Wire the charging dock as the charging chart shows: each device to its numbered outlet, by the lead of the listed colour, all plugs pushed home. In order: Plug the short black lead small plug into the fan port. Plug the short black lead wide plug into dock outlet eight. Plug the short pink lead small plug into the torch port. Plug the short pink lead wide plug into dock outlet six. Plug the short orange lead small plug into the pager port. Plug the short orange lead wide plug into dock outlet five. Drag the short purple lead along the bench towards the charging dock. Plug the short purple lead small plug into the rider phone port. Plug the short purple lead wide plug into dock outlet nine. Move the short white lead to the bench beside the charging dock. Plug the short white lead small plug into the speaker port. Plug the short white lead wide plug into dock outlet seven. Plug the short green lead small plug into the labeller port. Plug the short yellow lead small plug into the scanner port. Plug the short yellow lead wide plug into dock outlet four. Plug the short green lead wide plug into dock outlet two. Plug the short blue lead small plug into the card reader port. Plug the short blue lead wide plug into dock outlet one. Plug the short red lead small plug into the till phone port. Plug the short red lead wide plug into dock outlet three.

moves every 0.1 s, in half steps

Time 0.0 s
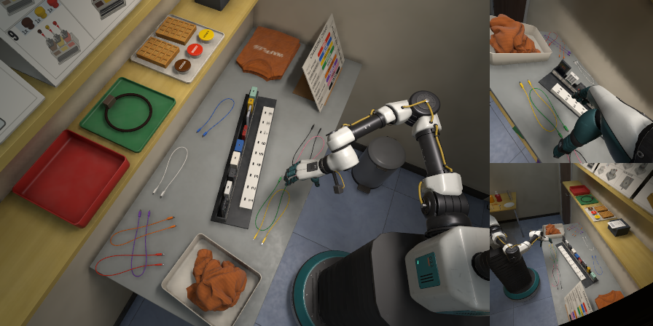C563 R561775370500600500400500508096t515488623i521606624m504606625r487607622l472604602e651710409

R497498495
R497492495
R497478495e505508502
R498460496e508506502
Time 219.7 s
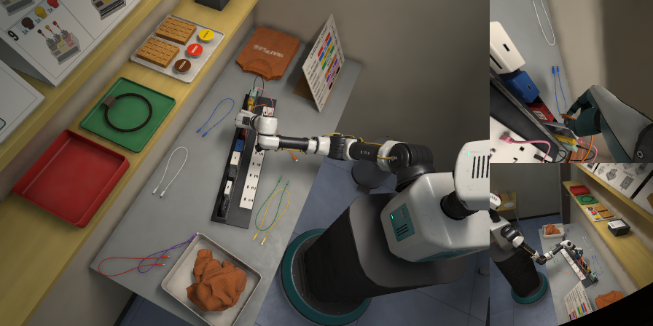C563 R507799455511581558402500519000t516539624i516557626m507545564r490543557l478541552e602772407

Ri501495498r500499502l500499502
Rt500505498
hold
hold
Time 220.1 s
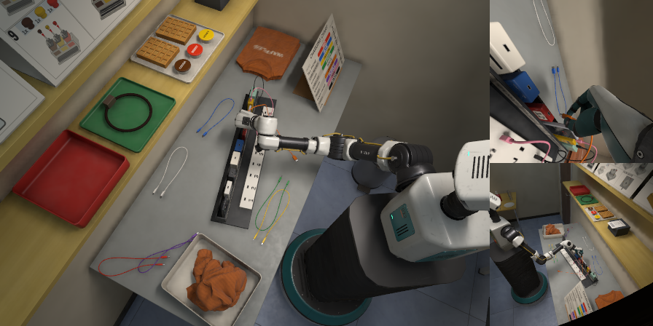C563 R507799455511581558402500519000t516539624i516557625m507544566r490542559l478541553e602772407

R500512496511500500500t500508497i501491497l501500500
R501528491519500499500t501509497m500500499r500501499l501501499
R502534488519498499500t501510497i502489497m500500498r500501498
R501524491515498500500t501509497i502490497l500501498
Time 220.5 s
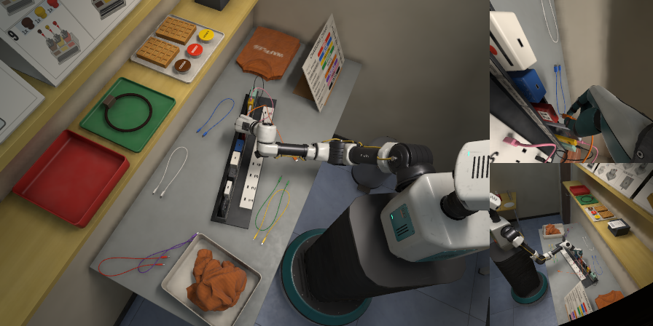C563 R507804454511574566402498518000t516540624i516557626m507544564r490543558l479542552e603775403

R500514496m500501498r500500498
R502504499504500500500
hold
hold
hold
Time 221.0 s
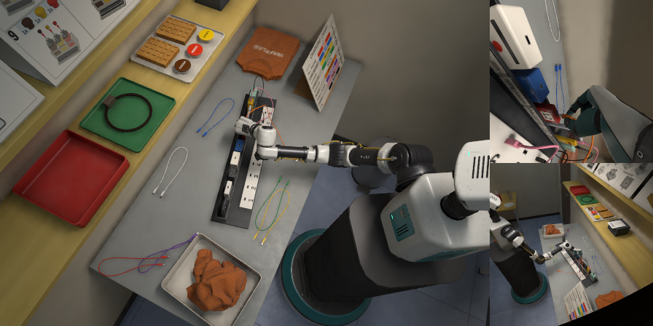C563 R507805454511572568402498518000t516540624i517557626m507545563r490542556l478542551e603777401

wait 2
R501500497
R499504498
R499504498
R501502497
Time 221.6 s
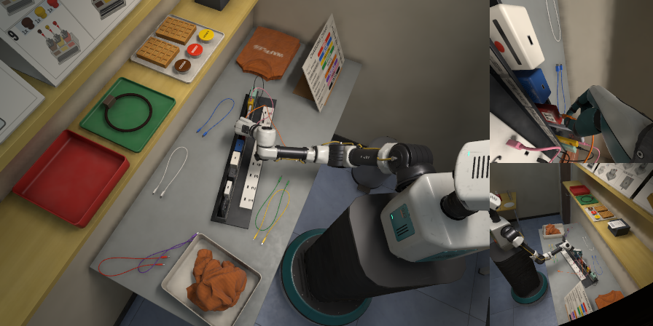C563 R507807454511572568402498518000t516540624i517557626m507545563r490542556l478542551e603777400

R502500499504500500500
R503500501509500501500
R504502498520500500500
R504504494530502498500
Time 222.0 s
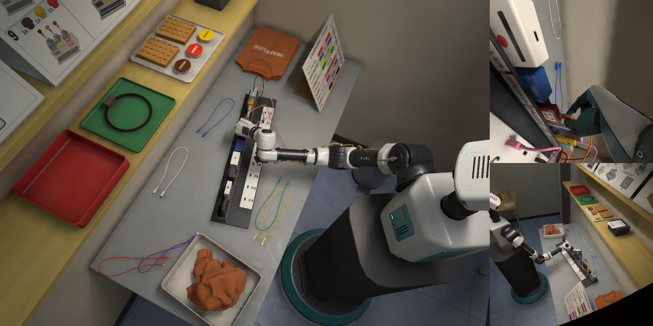C563 R507807454511566574402496518000t516540624i517557626m507545563r490542556l478542551e603778399

R503508488536502498500
R501510487534500499500t502511496i501488496
R502510490522500500500t502513495i502486494
R502506495t503516494i503484493
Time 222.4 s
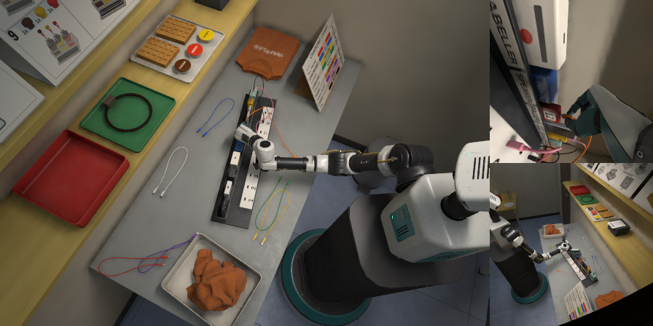C563 R507808453512551585402493518000t514540623i516557626m507545563r490542556l478542551e603781393

Rt504517493i503482492
R502504499499500498500t505519492i504479491
Rt505520492
hold
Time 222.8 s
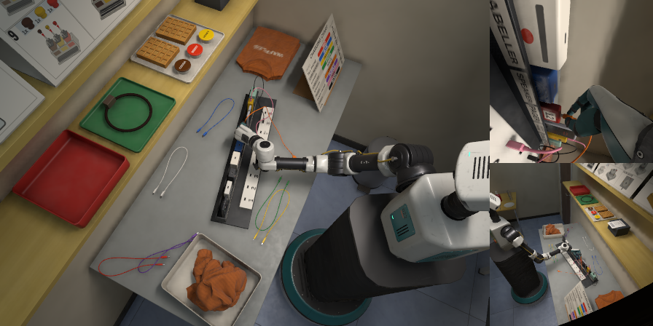C563 R507808453512550586402494518000t514541623i516557625m507545563r490542556l478542551e602781393

R504502498
hold
hold
hold
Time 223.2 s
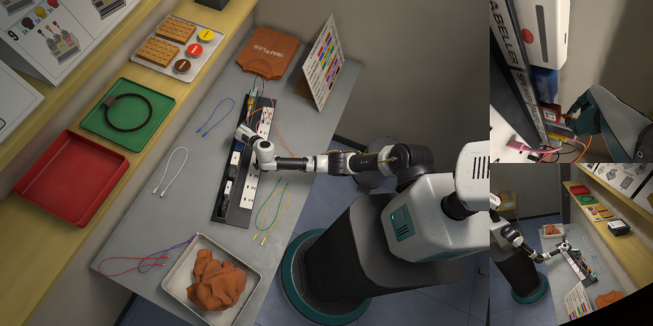C563 R507808453512550586402494518000t514541623i516557625m507545563r490542556l478542551e603781393

R502502499500500500500
R502502499502500499500
R504506498502500504500
R506510498501502508500
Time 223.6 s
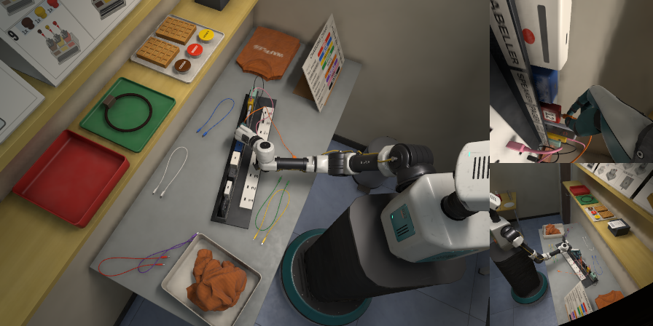C563 R507808453511549586402492517000t514541623i516557625m507545563r490542556l478542551e603781393

R506514498502504510500
R506516498500504511500
R504516498499504509500
R504514500500502506500
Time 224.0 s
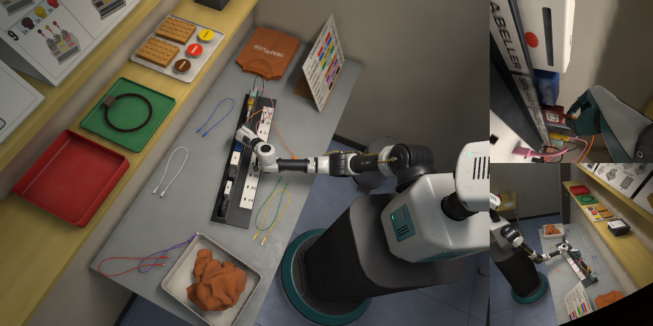C563 R507809452510549587403484520000t514542623i516557626m507545563r490542556l478542551e604781392

R504512500500502504500
Rt507518492i504478490
hold
hold
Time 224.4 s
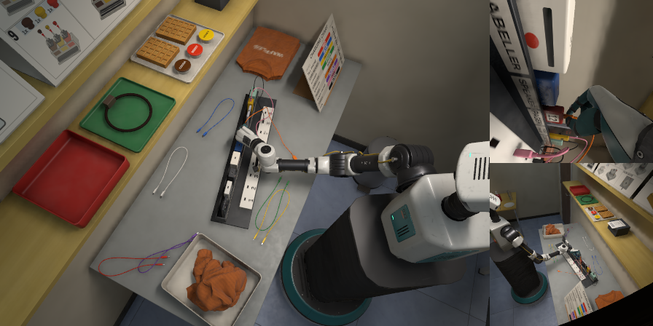C563 R507809453509549587404482520000t513542623i517558626m507545563r490542556l478542551e604781392

R504504500
R504500500
R503496501
R504494498
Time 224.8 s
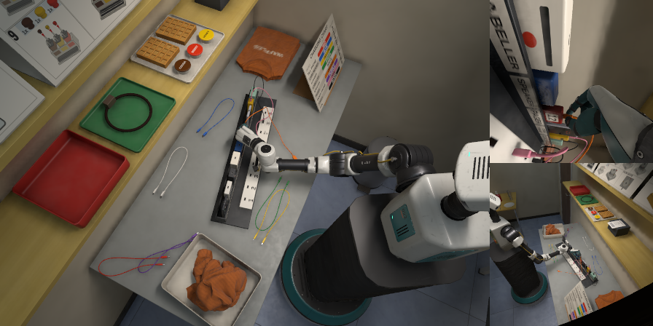C563 R507809453509549587404483520000t515542623i518557626m507545563r490542556l478542551e604781393

Rt507518493i502477490
R504496498t506515494i501480492r499501499
Rt506513495i501482493
R502496499t506511496i502486495
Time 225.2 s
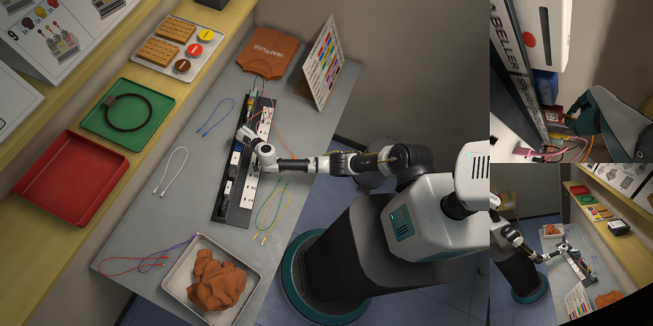C563 R508809453509549586403483520000t516541623i516557626m507545563r490543556l478542551e605781393

Rt505507498i501490497
hold
hold
hold
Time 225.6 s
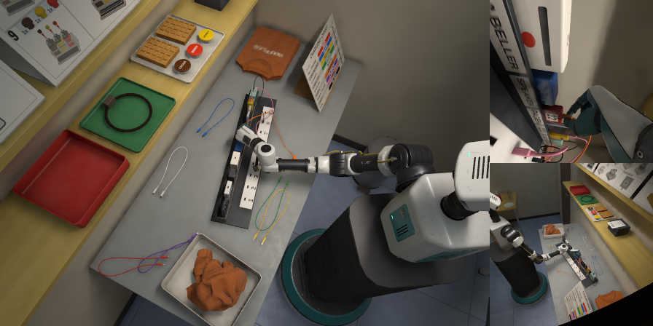C563 R508809453509549586403483520000t517539624i516557626m507545563r489543556l478542551e604781393

hold
Rt503509497i501491497
Rt501504499i500496499
Rt500499500i500501500
Rt500497500i500502500
Rt500495500i499504500
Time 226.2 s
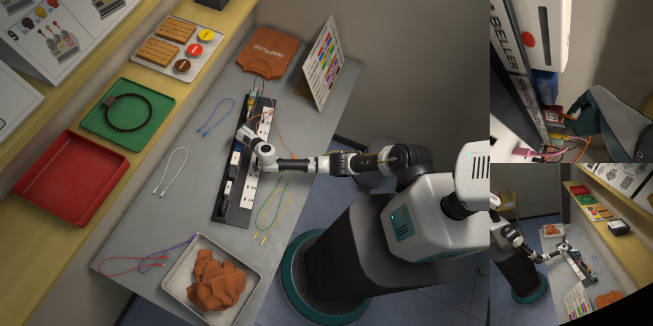C563 R508809453510549586403483520000t516538624i516558626m507545563r489543556l478542551e604781393

Rt500489500i499510499m500499503r500498502l500499502
Rt499490500r500499504l500499503
Ri500506499m499499507r500498507l501498506
Ri500501500m499499504l500499504
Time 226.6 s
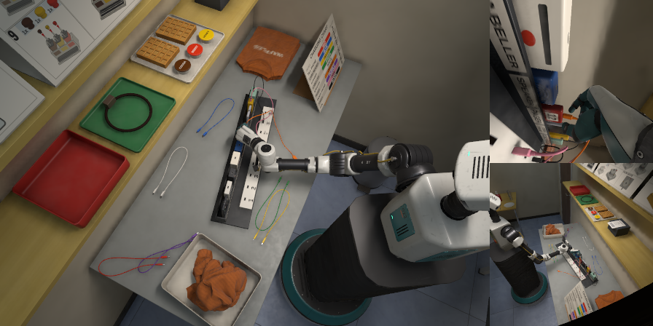C563 R508809453510549586404483520013t516528624i515568625m507544566r490542560l478540554e604781393

Rr500500504
Rm500500502r500500502l500500502
R501494497m500500502r500500502
R501490497m500500502
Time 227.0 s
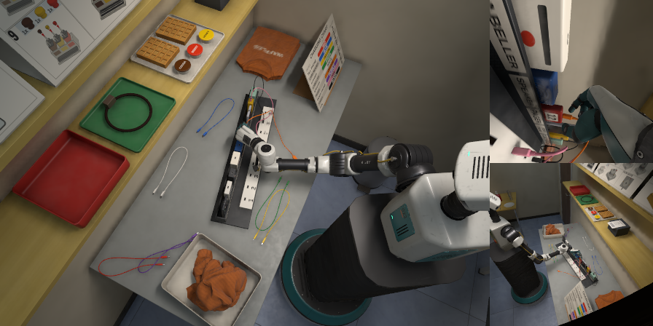C563 R508809453510549586404483520014t516527624i515567625m506543570r490541564l478540558e604781393

Rm500500502r500500502l501500501
Rm500500502l501500501
Rm500500502r500499501
Rm500500502
Rm500500502l500499501
R500490496497502499500i500499500
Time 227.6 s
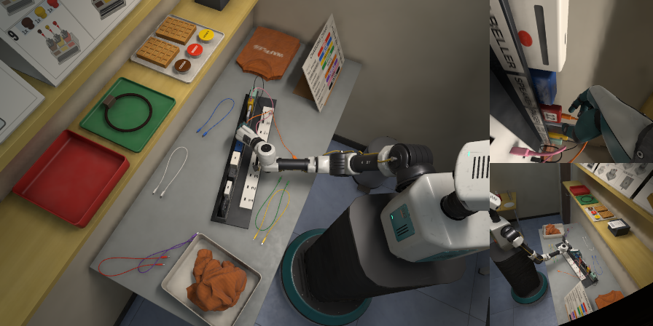C563 R508808453510549586404483520014t516527624i515567625m506543573r490540566l478539559e604781393

R499476487484512503500t500505499i501494499m500501500r500500499l501500500
R495456478467522503500t499500500i500499500m500501501r501500500l501500500
R492434471452524499500t500507499i501493499m500500499r500500499l500500499
R495420472443520489500t499498501i499502501m500500501r500500501l500500501
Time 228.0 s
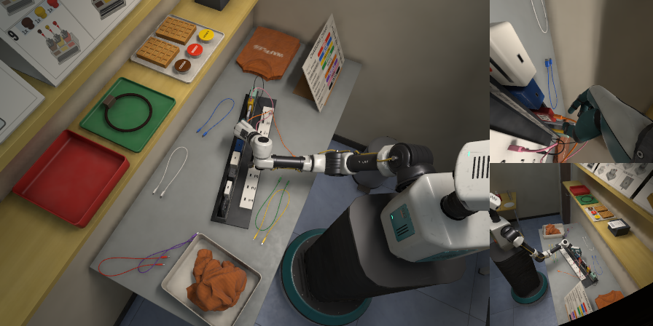C563 R507800448520568570407490536008t515531624i516563625m506543573r490540565l479539559e599779392

R499414483439508478500i499502500
R507416497438494472500t500496501l500500501
R520426511442480466500
R533438521446472464500
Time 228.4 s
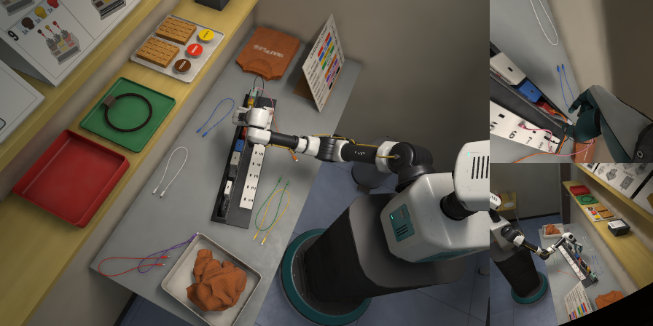C563 R509786447533585541407523528013t515527625i515566625m506544574r490540566l478539560e589768403

R548452525448468465500
R559466527449468467500
R572480526450466469500
R577490522449466472500
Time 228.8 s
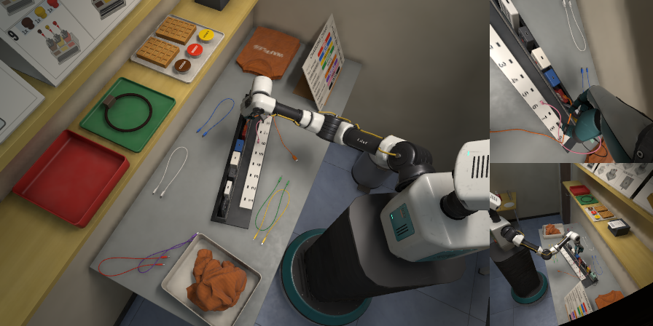C563 R521781452545587520412547494013t515527625i515566625m506544574r490540566l478539560e590754418

R584500514445468473500
R586510507441470479500
R587526505438472487500
R586540503439476493500
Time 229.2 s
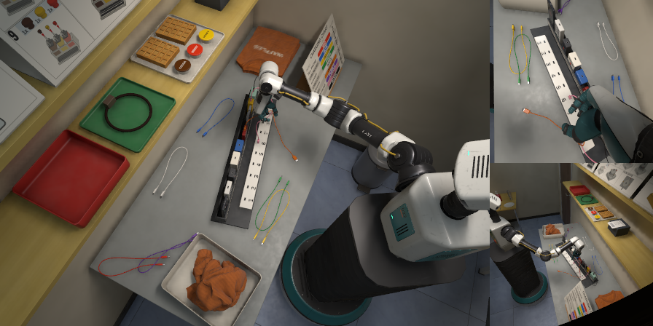C563 R538785452555584497424548456013t515527625i515566625m506544574r490540566l478539560e597745428

R581558503440484501500
R575568503447492509500
R560564503458500513500
R548552499471502512500
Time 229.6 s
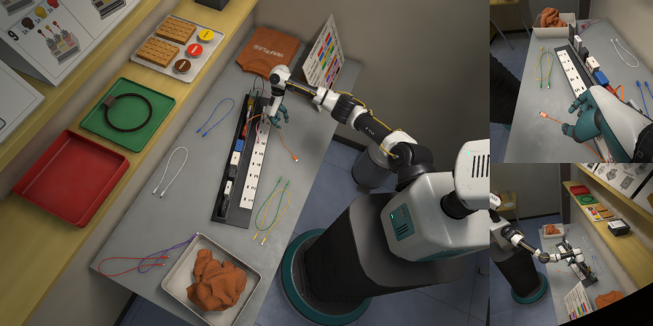C563 R551797453550582472425526439013t515527625i515566625m506544574r490540566l478539560e604742432

R526528495484504509500
hold
R503496497500500500500
hold
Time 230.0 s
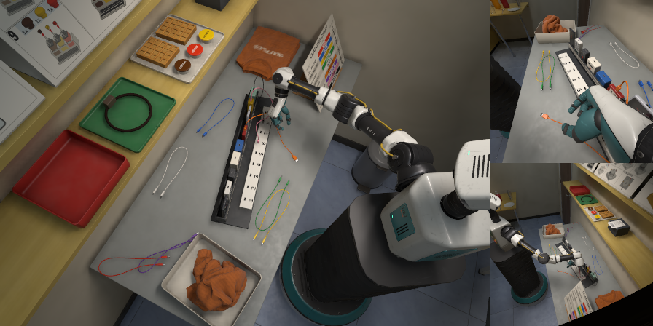C563 R553800453548581468424521439013t515527625i515566625m506544574r490540566l478539560e605743433

hold
hold
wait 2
R505494491
hold
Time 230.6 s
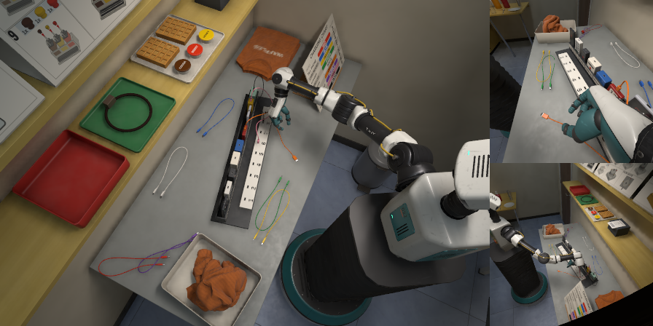C563 R553800452548581468424521439013t515527625i515566625m506544574r490540566l478539560e605743432

hold
hold
hold
Rt500496501i500506502
Rt499484502i499519503
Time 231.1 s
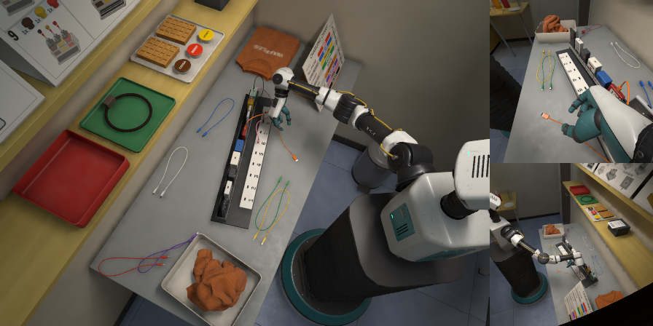C563 R553800452548581468424521439016t515525625i515569626m506544574r490540566l478539560e606743433

Rt500474501i499528501
Rt500466498i500532497
Rt501474497i501522496
Ri501512497
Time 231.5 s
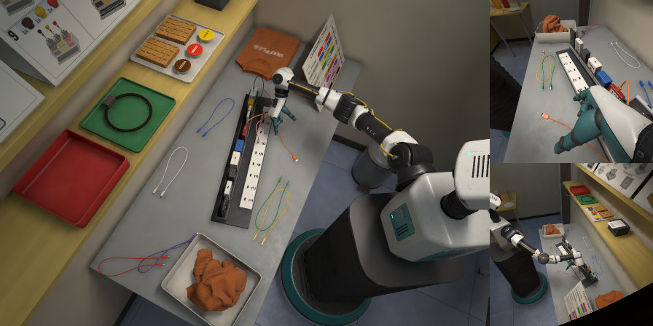C563 R553800452548581468424521439068t515491624i515603624m506544574r490540566l478539560e606743433

hold
hold
R492496460495490504500t500510501i500494501
R481496423490480507500t500516500i500489501
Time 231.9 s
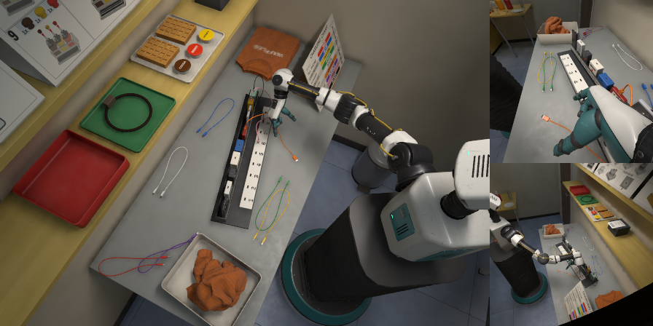C563 R552800448548581468426519435065t515493624i515601625m506544574r490540566l478539560e606743433

R471496391487476510500t500515499i500487501
R468494379488478512500t500511493i500487493
R468496372488482514500t500512486i500487486
R468496377488490514500t500511485i501488483
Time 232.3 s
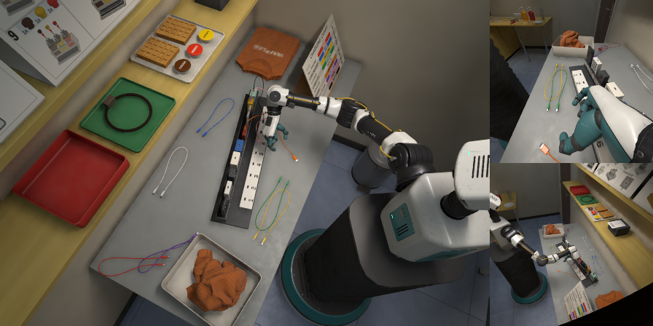C563 R545800425547583469435508424037t516512615i515582615m506544574r490540566l478539560e609748431

R469496391488496514500t501512489i501490489
R475496411492500512500t501512494i501489495
R486496447495500509500t501509498i501490499
R495496478t501503499i501495500
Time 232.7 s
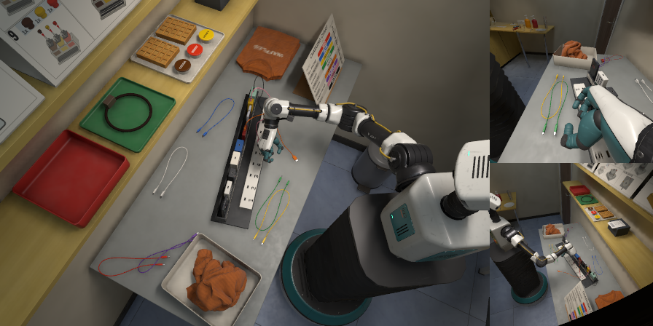C563 R540800410541584465436500423018t517524606i517570608m506544574r490540566l478539560e611752430

Rt500499500i500497500
Ri500499500
Rt500501500
Rt500501499i500498499r500500499l501500499
Rt500505499i501494498m500500497r500500497l501500498
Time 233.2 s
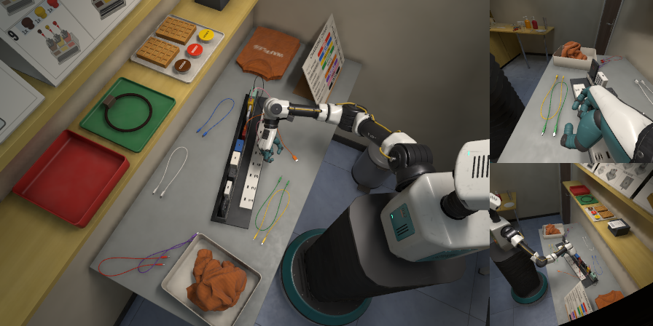C563 R540800410541584465436499423017t517524606i517568608m506544574r490540566l478539560e611752430

R500498500t500502500i500498500m500500499r500500499l500500499
Ri500502501m500500501r500500501
Rm500500502l500500501
hold
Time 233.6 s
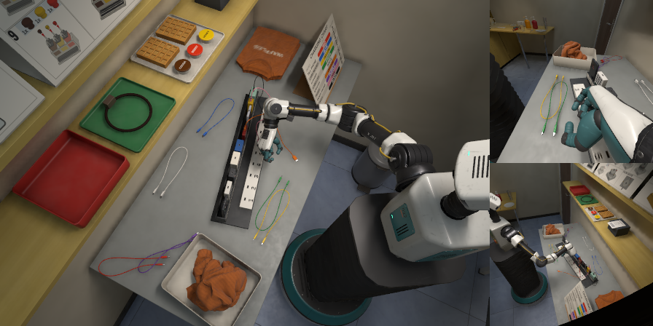C563 R540800410541584465436499423015t517526606i517568608m506543574r490540566l478539559e611752429

hold
B500500496
B500500482
B500500464
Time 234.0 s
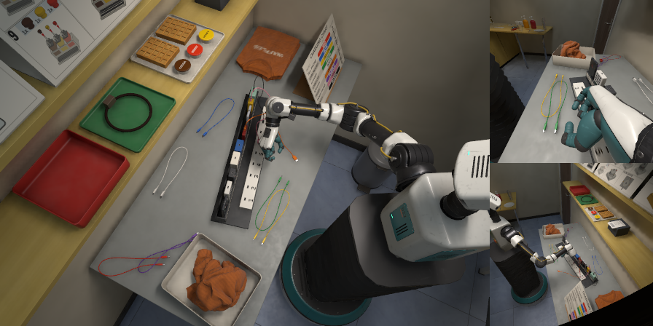C563 R543800413540584464433499425015t517526606i517568608m506544574r490540566l479539559e613752430

B500500447
B500500438
B500500438
B500500444
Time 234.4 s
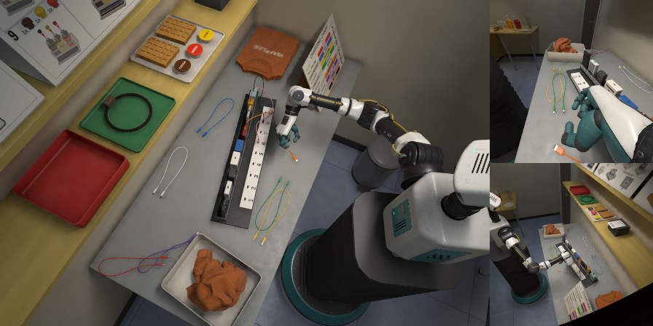C563 R561800428533584457422499438015t517526606i517568608m506544574r490540566l479539559e632752432

B500500458
B500500477
hold
hold
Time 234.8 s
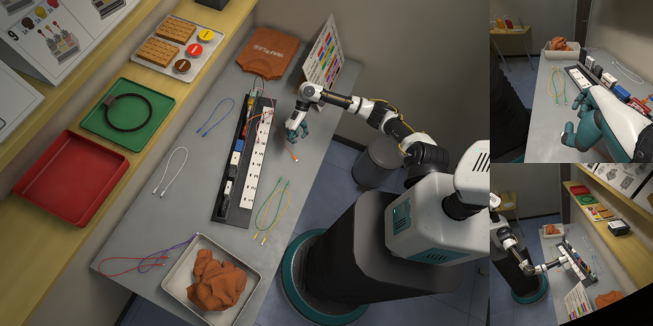C563 R568800432531584455418499442015t517526606i517568608m506544574r490540566l479539559e641752432

R501534502503504500500 B500500500
R506570505505506504500
R511594507508508504500
R511594507511508507500
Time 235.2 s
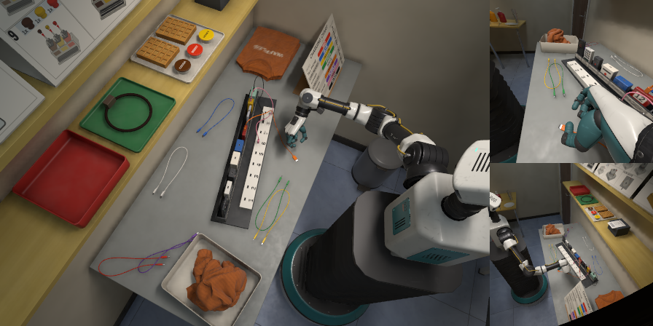C563 R569814434527586457416500446015t517526606i517568608m506544574r490540566l479539559e641757429

R508584504512508506500
R507568502511506504500
R501536502507504502500
hold
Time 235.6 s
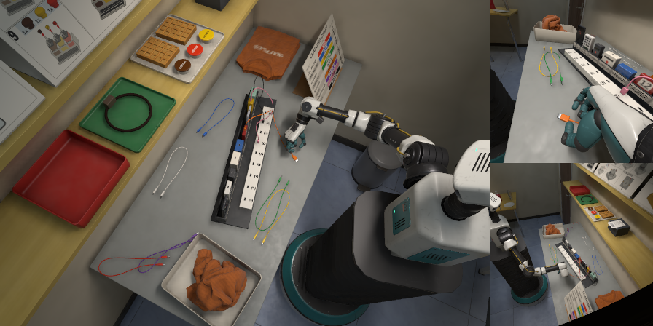C563 R570826434523589461414500449015t517526606i517568608m506544574r490540566l479539559e641762425

hold
hold
hold
R500514490
R497532482
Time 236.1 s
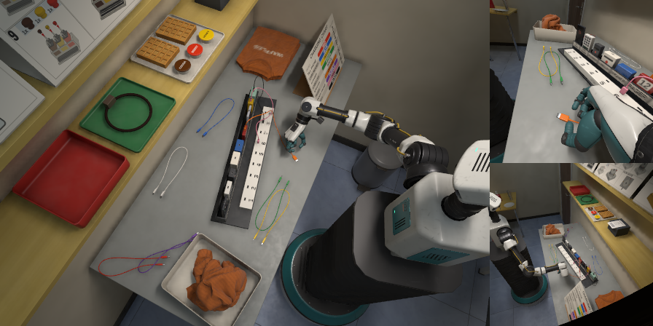C563 R569827434523589461414500449015t517526606i517568608m506544574r490540566l479539559e641763425

R494544479
R494540482500502500500
R496534488
R499526493
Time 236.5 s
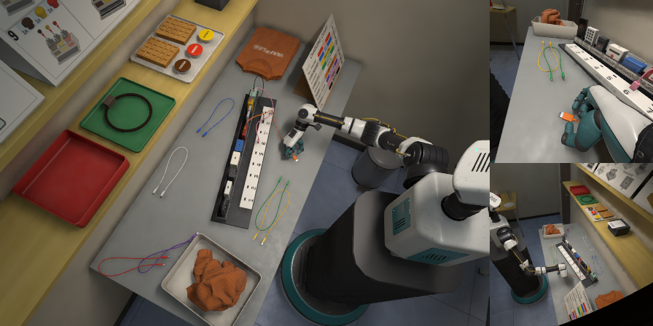C563 R568835431523589460413500450015t517526606i517568608m506544574r490540566l479539559e638767420

R502514499
hold
hold
R500496497
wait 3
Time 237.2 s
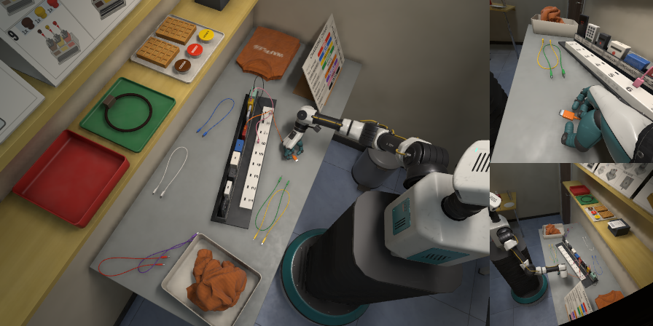C563 R568838431523589461413500450015t517526606i517568608m506544574r490540566l479539559e636768419

R498498494
R498500494
hold
R499500498
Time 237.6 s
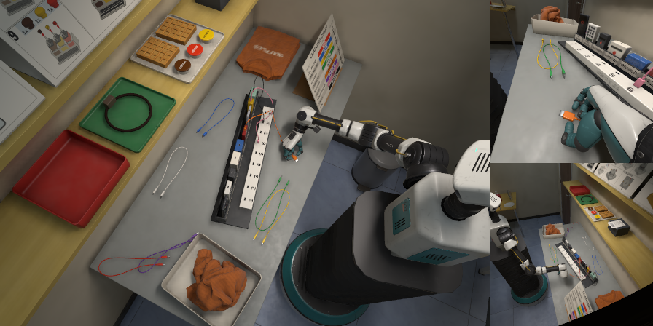C563 R568838431523589461413500450015t517526606i517568608m506544574r490540566l479539559e636769419

hold
R500500497
hold
R502500499
